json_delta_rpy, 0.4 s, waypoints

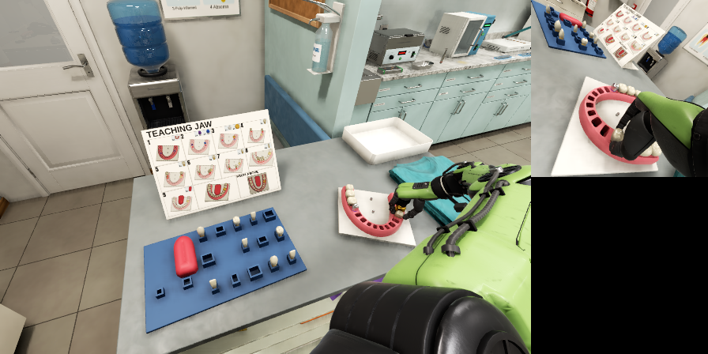R 199 -710 56, 1 0 -100, 97 22 1, 11, tips 15 27 124, 15 63 125, 7 44 68, -10 41 60. Base. Head -42 42. Camera 112 -56 663, 55 -50 -67, -67 -74 0

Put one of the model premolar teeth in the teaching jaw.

{"arm": {"position": {"x": 0.0, "y": -0.2, "z": -0.7}, "rotation": {"roll": 0.2, "pitch": 0.0, "yaw": 0.1}, "grip": 0.18, "thumb": {"thumb_x": -0.2, "thumb_y": -4.5, "thumb_z": 0.2}, "index": {"index_x": -0.1, "index_y": 4.0, "index_z": 0.3}, "middle": {"middle_x": -0.1, "middle_y": -0.1, "middle_z": 0.2}, "ring": {"ring_x": 0.0, "ring_y": -0.5, "ring_z": 0.4}}}
